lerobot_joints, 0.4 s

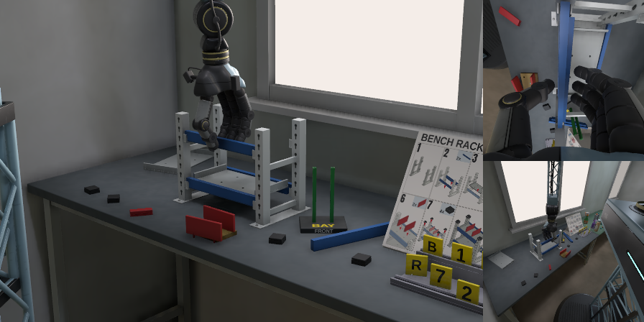R joints 45 63 -1 110 25 3 -36, 465 -417 178, 5 -4 -100, 83 -56 7, 33, tips 0 -29 176, 30 27 178, 0 27 178, -30 27 178. Torso joints 783. Camera -1200 -755 604, 95 17 -27, 17 -99 -1
{"j1.pos": 44.9, "j2.pos": 63.3, "j3.pos": -1.3, "j4.pos": 109.9, "j5.pos": 24.6, "j6.pos": 3.3, "j7.pos": -35.8, "grip.pos": 21, "thumb_x.pos": 0.0, "thumb_y.pos": -29.1, "thumb_z.pos": 175.6, "index_x.pos": 30.3, "index_y.pos": 27.3, "index_z.pos": 178.3, "middle_x.pos": 0.0, "middle_y.pos": 26.8, "middle_z.pos": 178.3, "ring_x.pos": -30.3, "ring_y.pos": 26.6, "ring_z.pos": 178.5, "t1.pos": 782.7}

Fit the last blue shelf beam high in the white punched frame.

{"j1.pos": 44.2, "j2.pos": 59.2, "j3.pos": -2.5, "j4.pos": 112.0, "j5.pos": 25.0, "j6.pos": 5.5, "j7.pos": -34.6, "grip.pos": 21, "thumb_x.pos": 0.0, "thumb_y.pos": -29.4, "thumb_z.pos": 175.5, "index_x.pos": 30.3, "index_y.pos": 27.6, "index_z.pos": 178.3, "middle_x.pos": 0.0, "middle_y.pos": 26.4, "middle_z.pos": 178.2, "ring_x.pos": -30.3, "ring_y.pos": 26.5, "ring_z.pos": 178.4, "t1.pos": 782.8}
